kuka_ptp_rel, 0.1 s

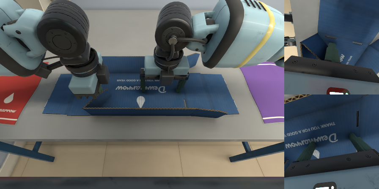R joints 125 24 -87 105 -91 92 81, 487 -63 15, 1 0 -100, -1 -100 0, 105. L joints 127 37 -86 119 93 -93 -8, 445 127 33, 0 -1 -100, 100 0 0, 0. Torso joints 256. Base. Head 0 56. Camera 229 0 364, 56 0 -83, 0 -100 0

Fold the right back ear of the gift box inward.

R: GRIP(105.3)
L: PTP_REL {A1 0.00, A2 -0.94, A3 0.09, A4 0.57, A5 0.07, A6 -0.03, A7 1.51}
L: GRIP(0.2)
